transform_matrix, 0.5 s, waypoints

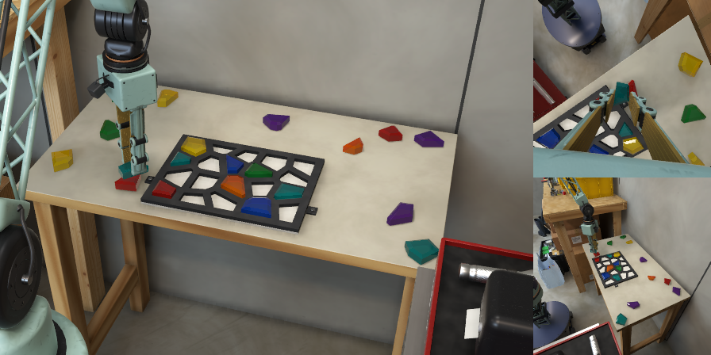R 659 59 938, 0 1 -100, 67 74 1, 36. Camera -609 -572 1935, 77 20 -60, 27 -96 2
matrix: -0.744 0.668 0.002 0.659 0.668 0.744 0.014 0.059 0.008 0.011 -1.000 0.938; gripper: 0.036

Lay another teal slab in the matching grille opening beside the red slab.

matrix: -0.187 0.982 -0.004 0.653 0.982 0.187 0.002 -0.057 0.003 -0.003 -1.000 0.926; gripper: 0.022
